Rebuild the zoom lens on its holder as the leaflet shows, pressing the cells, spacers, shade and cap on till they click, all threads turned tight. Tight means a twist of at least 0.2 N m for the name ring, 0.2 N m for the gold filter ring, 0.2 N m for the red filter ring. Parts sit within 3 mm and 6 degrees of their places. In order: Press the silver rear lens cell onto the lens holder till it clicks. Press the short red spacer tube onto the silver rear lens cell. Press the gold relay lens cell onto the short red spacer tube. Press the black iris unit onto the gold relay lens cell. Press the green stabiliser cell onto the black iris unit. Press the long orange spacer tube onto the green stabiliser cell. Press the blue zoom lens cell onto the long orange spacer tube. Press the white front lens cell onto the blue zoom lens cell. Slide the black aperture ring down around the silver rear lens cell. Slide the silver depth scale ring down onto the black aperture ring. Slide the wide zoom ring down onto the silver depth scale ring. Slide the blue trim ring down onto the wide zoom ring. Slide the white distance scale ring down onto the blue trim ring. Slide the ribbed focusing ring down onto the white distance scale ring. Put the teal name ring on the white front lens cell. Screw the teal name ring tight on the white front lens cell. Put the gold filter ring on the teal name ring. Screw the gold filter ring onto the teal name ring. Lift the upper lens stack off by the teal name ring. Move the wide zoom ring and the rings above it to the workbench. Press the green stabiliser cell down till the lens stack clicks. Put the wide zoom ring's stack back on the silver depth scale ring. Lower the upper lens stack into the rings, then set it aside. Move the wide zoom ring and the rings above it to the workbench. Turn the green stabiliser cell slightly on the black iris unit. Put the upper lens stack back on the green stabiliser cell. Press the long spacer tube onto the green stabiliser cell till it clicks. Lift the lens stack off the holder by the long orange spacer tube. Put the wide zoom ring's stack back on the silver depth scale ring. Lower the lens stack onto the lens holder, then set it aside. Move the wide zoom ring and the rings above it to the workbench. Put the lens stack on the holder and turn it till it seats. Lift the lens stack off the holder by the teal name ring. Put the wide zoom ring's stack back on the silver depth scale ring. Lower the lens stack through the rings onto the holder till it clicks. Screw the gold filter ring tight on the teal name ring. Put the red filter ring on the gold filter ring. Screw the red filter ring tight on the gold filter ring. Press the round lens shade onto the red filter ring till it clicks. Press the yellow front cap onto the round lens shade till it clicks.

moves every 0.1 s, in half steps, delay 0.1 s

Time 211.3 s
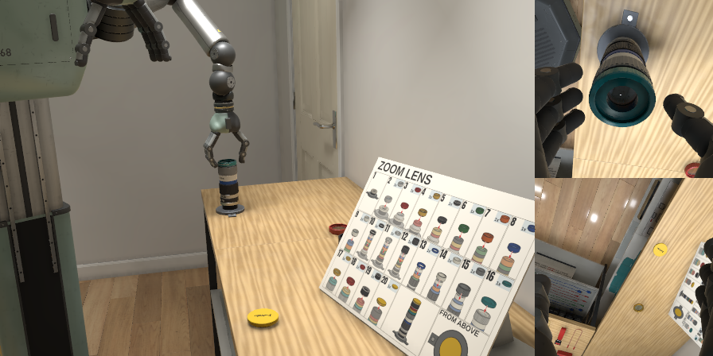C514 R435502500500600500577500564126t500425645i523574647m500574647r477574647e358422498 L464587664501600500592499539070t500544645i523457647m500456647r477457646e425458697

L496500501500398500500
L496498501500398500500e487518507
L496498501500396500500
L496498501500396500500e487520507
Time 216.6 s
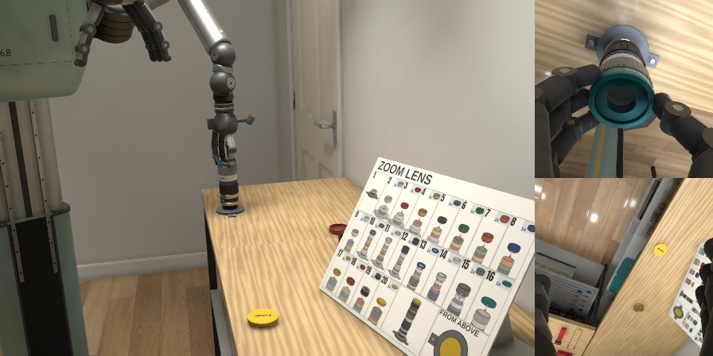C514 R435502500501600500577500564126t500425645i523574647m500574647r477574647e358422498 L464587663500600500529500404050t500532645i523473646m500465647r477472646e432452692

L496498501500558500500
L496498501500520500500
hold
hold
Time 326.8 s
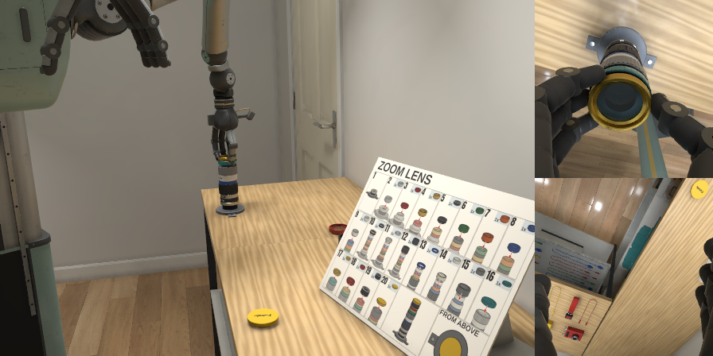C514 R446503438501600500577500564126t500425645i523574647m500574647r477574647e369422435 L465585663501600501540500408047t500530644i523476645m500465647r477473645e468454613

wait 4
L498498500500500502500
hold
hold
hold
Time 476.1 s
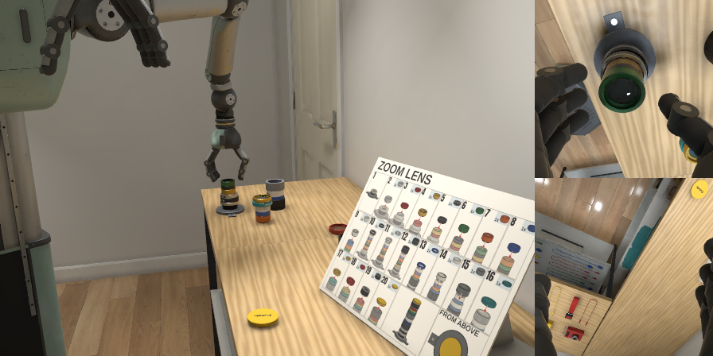C514 R446503438501600500577500564126t500425645i523574647m500574647r477574647e369423435 L463599663499600500599501485062t500540645i523461646m500460647r477461646e474473612

L501478496t500502500i500499500m500499500r500499500e498476499
L507460486500506500500i500498500r500498500e497454495
L523464466500538498500t500504500i500496500m500497500r500496500e501444485
L542480443500574498500t500502500i500498500m500499500r500499500
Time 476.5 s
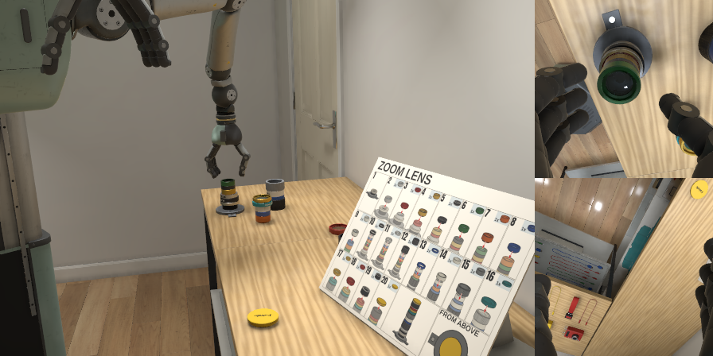C514 R446502438500600500577500564126t500425645i523574647m500574647r477574647e369423435 L465595662499600500599501483063t500541645i523461646m500460647r477461646e474467611

L559494426500592500500t500504500i500496500m500496500r500496500
L569506418500598500500t500504500i500496500m500496500
L569520420498588500500
L565532427498574500500i500498500r500498500
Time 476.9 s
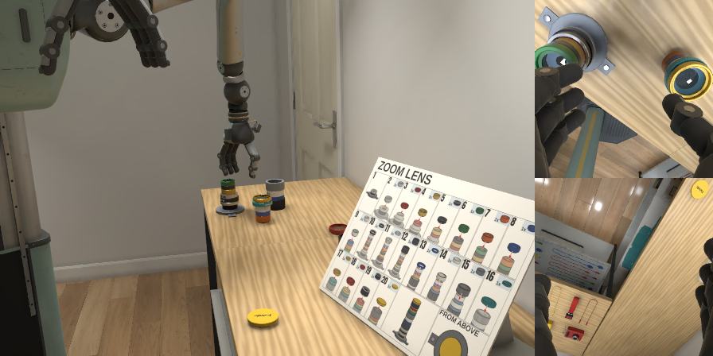C514 R446503438501600500577500564126t500425645i523574647m500574647r477574647e369423435 L475593649500600500575500434068t500544645i523458646m500458647r477458647e477457605

L549538445500544500500
L532538462
L512522483
L501504496
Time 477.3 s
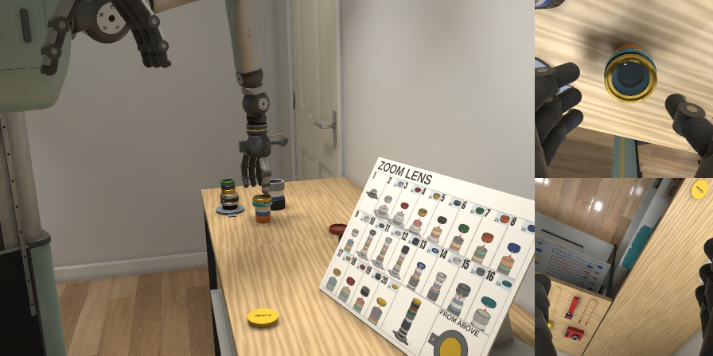C514 R446503438500600500577500564126t500425645i523574647m500574647r477574647e369422435 L489602634499600500539500408073t500546645i523455646m500455647r477455647e479459603

hold
hold
L498512499
L501526498t500499500i500502500m500502500r500502500
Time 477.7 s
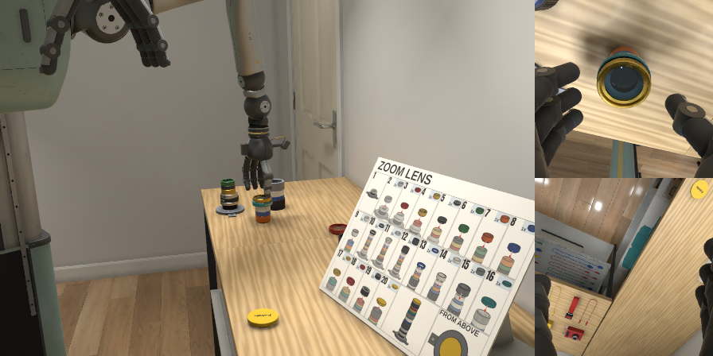C514 R446502438501600500577500564126t500425645i523574647m500574647r477574647e369422435 L489602634500600500539500408073t500546645i523455646m500455647r477455647e479460603

L500532500t500498500m500501500
L498530500t500492499i500505500m500504500r500505500
L498522499t500498500i500503500m500503500r500503500
L496512499t500499500i500501500m500501500r500501500
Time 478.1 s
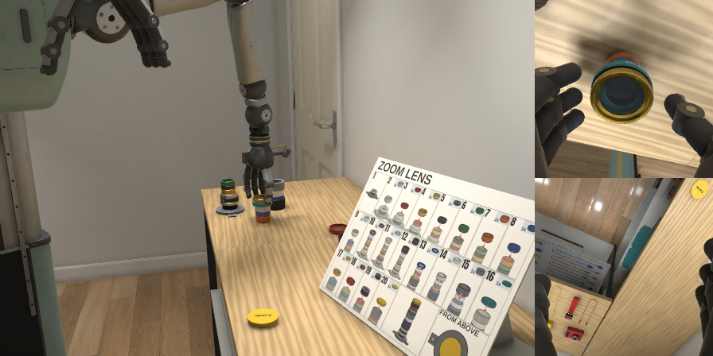C514 R446503438500600500577500564126t500425645i523574647m500574647r477574647e369422435 L490609633499600500540500408070t500544645i523457646m500456647r477457647e479466605

L496504501t500491499i500506500m500506500r500506500
Lt500499500i500501500m500501500r500501500
Lt500496500i500502500m500502500r500502500
Li500501500m500501500r500501500
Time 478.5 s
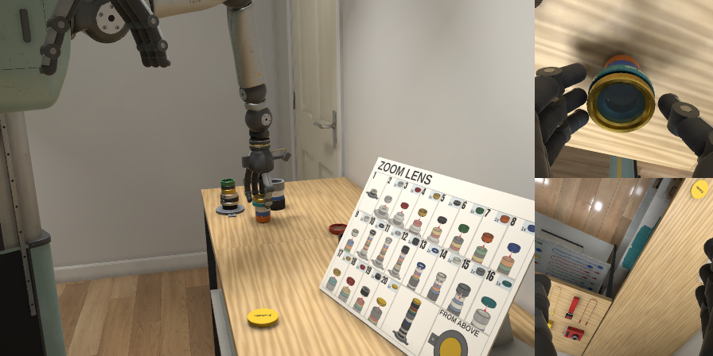C514 R446503438501600500577500564126t500425645i523574647m500574647r477574647e369422435 L489611633500600500540500408062t500540645i523461647m500460647r477461647e479467606

Lt500495500i500505500m500505500r500505500
Lt500492500i500508500m500508500r500509500
Lt500495500i500511500m500511500r500511500
Lt500495500i500505500m500499500r500505500
Lt500501500i500505500m500499500r500505500
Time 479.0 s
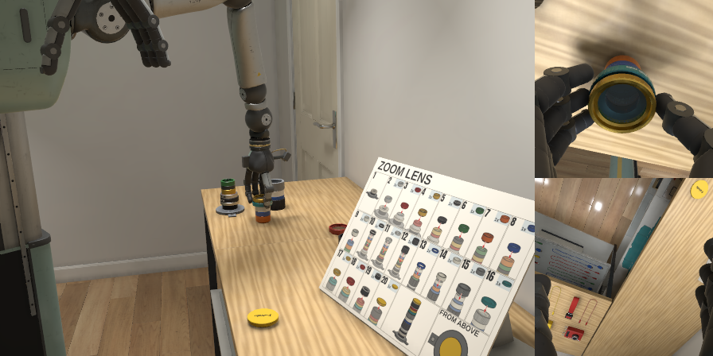C514 R446503438501600500577500564126t500425645i523574647m500574647r477574647e369422435 L489611633500600500540500408052t500534645i523468647m500464647r477469647e479467606

Lt500494499i500501500m500504499r500502500
Lt500485496i500507498m500512498r500507498
Lt500475492i500512497m500517497r500511497
Lt500473491i500513496m500518496r500512496
Lt500473491i500514497m500519496r500512497
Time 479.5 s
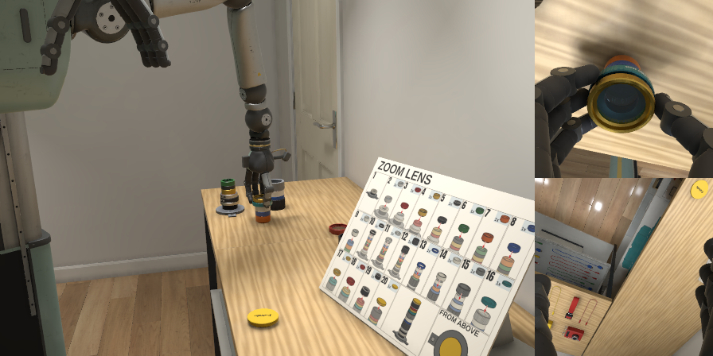C514 R446503438501600500577500564126t500425645i523574647m500574647r477574647e369422435 L489611633500600500540500408050t500532644i523472646m500464647r477474646e479467606

hold
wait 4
L498490500
L498478500
L498458500
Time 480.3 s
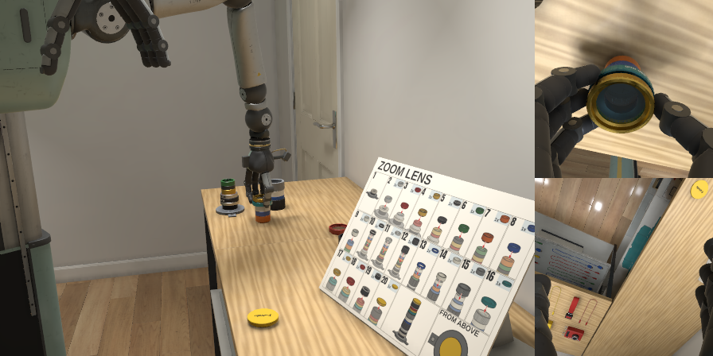C514 R446503438501600500577500564126t500425645i523574647m500574647r477574647e369422435 L490611633500600500540500408049t500531644i523472646m500464647r477474646e479467605

L496440501
L490420509
L480408519
L466412537
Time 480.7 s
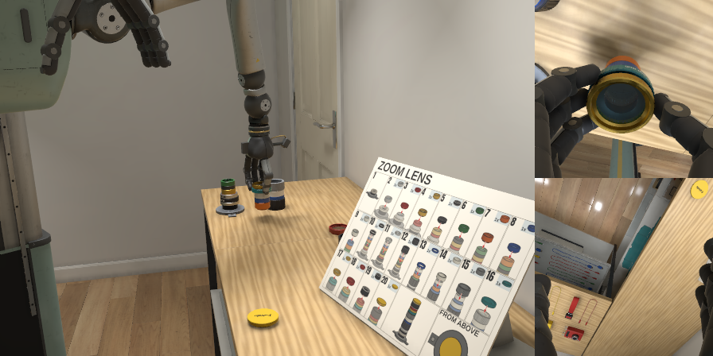C514 R446503438500600500577500564126t500425645i523574647m500574647r477574647e369422435 L489599634500600500540500408049t500531644i523472646m500464647r477474646e479457602

L451424555
L438446568
L431466574
L433486571
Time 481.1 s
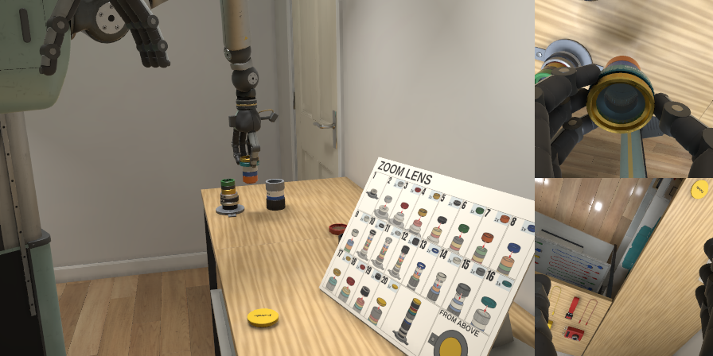C514 R446503438501600500577500564126t500425645i523574647m500574647r477574647e369422435 L479583645500600500540501408049t500531644i523472646m500464647r477474646e477449600

L436498569
L447504556
L462508538
L475510522
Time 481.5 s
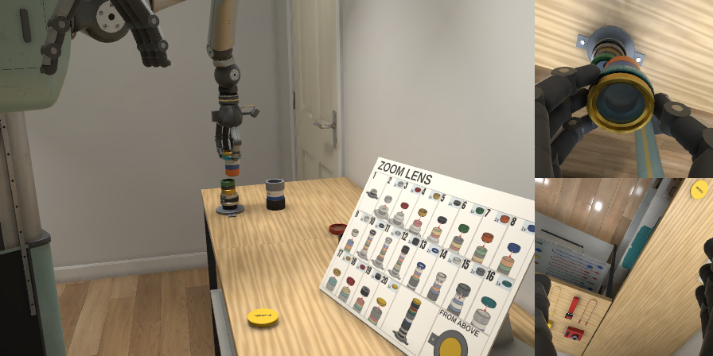C514 R446502438501600500577500564126t500425645i523574647m500574647r477574647e369423435 L467582660499600500539500408049t500531644i523472646m500464647r477474646e475456606

L486510511
hold
L496500501
hold
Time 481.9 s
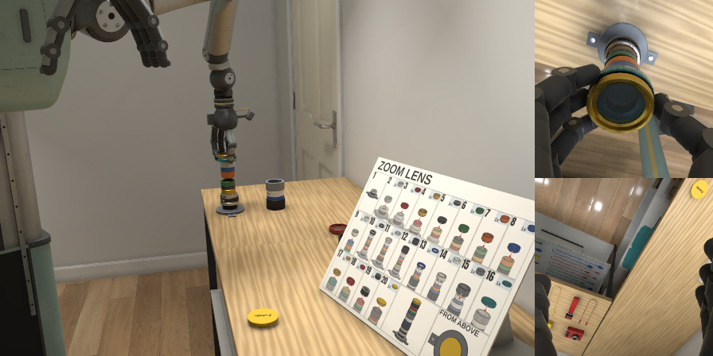C514 R446503438501600500577500564126t500425645i523574647m500574647r477574647e369423435 L464585663499600500540500408049t500531644i523472646m500464647r477474646e475461608

hold
hold
L496500499
L496504499
L496508499
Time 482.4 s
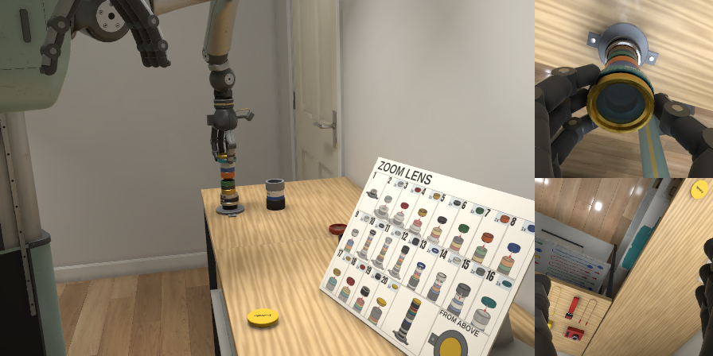C514 R446503438501600500577500564126t500425645i523574647m500574647r477574647e369423435 L463585663499600500540500408049t500531644i523472646m500464647r477474646e475461609

L498506500
L498504500
L496504501
hold
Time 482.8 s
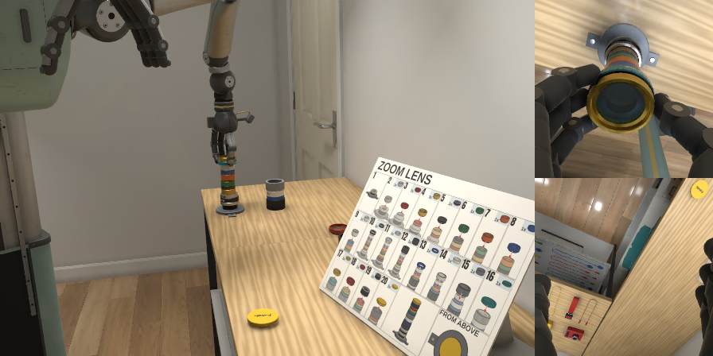C514 R446502438501600500577500564126t500425645i523574647m500574647r477574647e369423435 L463587663499600500540500408049t500531644i523472646m500464647r477474646e475463609

hold
hold
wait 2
L498502499
L498506499
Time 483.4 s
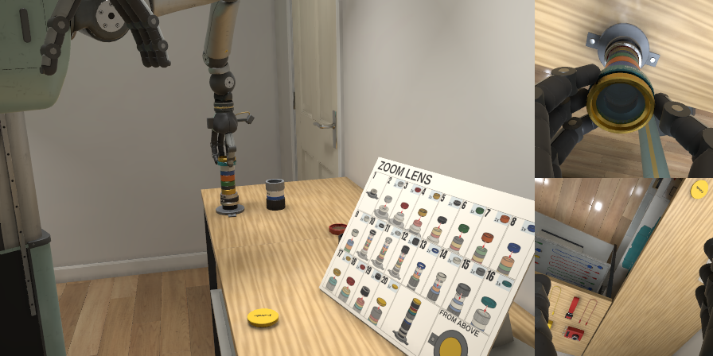C514 R446503438501600500577500564126t500425645i523574647m500574647r477574647e369423435 L463587663499600500540500408049t500531644i523472646m500464647r477474646e475463609

hold
L498504499
hold
hold
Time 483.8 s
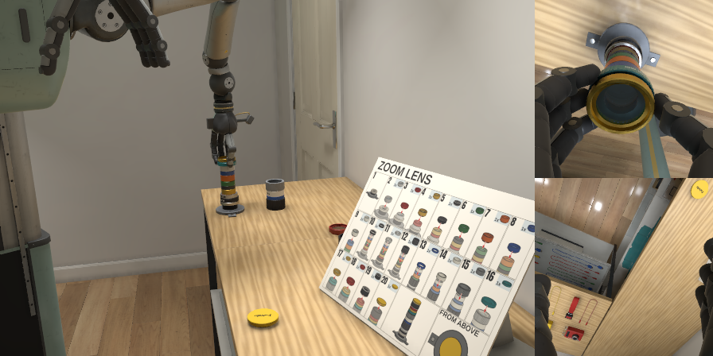C514 R446503438501600500577500564126t500425645i523574647m500574647r477574647e369423435 L463588663499600500540501408049t500531644i523472646m500464647r477474646e475463609

hold
hold
L498508499t500474492i500515496r500510498
L497512497
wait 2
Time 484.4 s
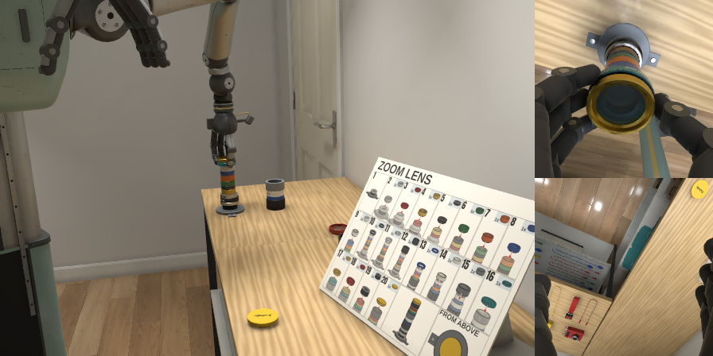C514 R446503438501600500577500564126t500425645i523574647m500574647r477574647e369423435 L463588663500600501540501408049t500531644i523472646m500464646r477474646e475463609

hold
L498510499
hold
hold
L497514497
L497516497
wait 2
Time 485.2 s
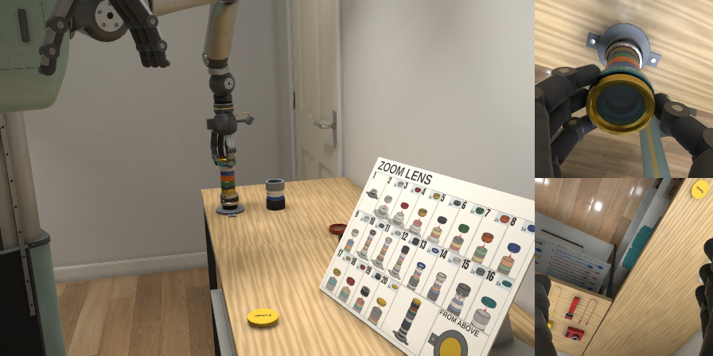C514 R446503438501600500577500564126t500425645i523574647m500574647r477574647e369423436 L463588663500600501539501408049t500531644i523472646m500465646r477475646e475464609

hold
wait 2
L495516497
L497518497
L497518497t500473491i500513497m500517497r500511497
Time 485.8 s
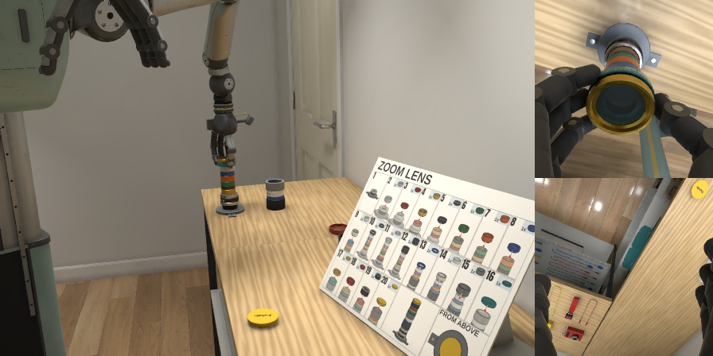C514 R446503438501600500577500564126t500425645i523574647m500574647r477574647e369423436 L463588663500600501539501408049t500531644i523472646m500465646r477475646e475464609

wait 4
L497520497
L497522497
hold
L497522497
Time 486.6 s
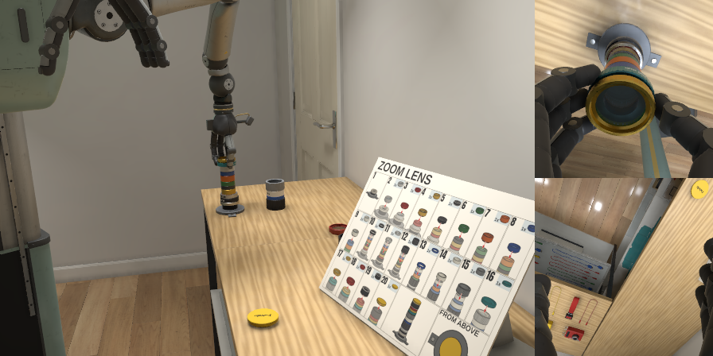C514 R446503437501600500577499564126t500425645i523574647m500574647r477574647e369423436 L463589663500600501539501408049t500531644i523472646m500464646r477475645e475464610

hold
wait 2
L497516497
L498512499
L498510499
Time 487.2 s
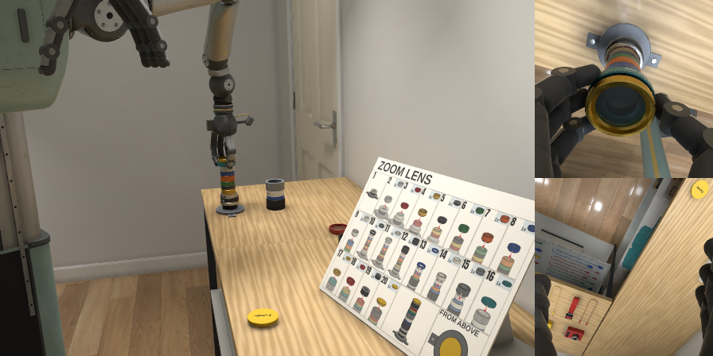C514 R446503438501600500577500564126t500425645i523574647m500574647r477574647e369423436 L463589663500600501539501408049t500531644i523472646m500464646r477475645e475464610

L500506500
hold
hold
hold
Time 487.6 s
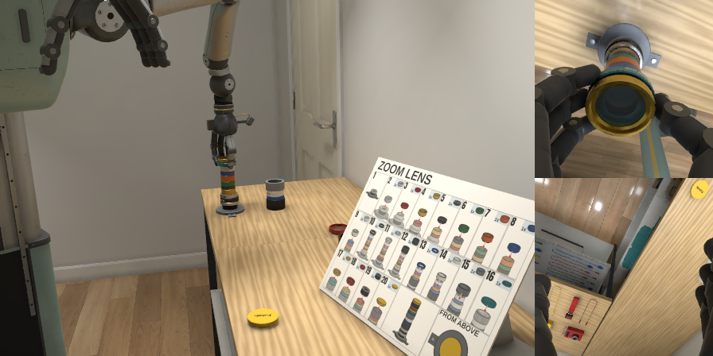C514 R446502438501600500577500564126t500425645i523574647m500574647r477574647e369423436 L463589663499600501540501408049t500531644i523472646m500464646r477475645e475464609

hold
hold
L496508499
L493508497
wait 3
